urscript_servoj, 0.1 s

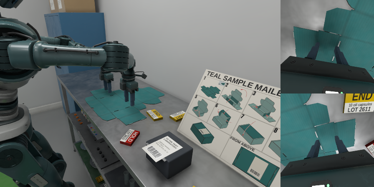R joints 86 31 -104 86 -92 74 -123, 501 -142 61, 0 0 -100, -1 -100 0, 50. L joints 79 31 -99 84 82 -74 55, 503 146 33, 0 0 -100, 0 -100 0, 50. Torso joints 463. Base. Camera 78 -884 474, 51 76 -40, 83 -56 -1
servoj([1.5039, 0.5342, -1.8223, 1.5032, -1.6073, 1.2856, -2.1516]) # right
rq_move(140) # right
servoj([1.3835, 0.5366, -1.7330, 1.4654, 1.4295, -1.2986, 0.9651]) # left
rq_move(138) # left
set_torso([0.463])
set_base([0.000, 0.000, 0.0000])

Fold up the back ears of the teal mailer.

servoj([1.4343, 0.5173, -1.8450, 1.4524, -1.6527, 1.2197, -2.1673]) # right
servoj([1.3499, 0.5235, -1.7395, 1.4338, 1.4079, -1.2694, 0.9556]) # left
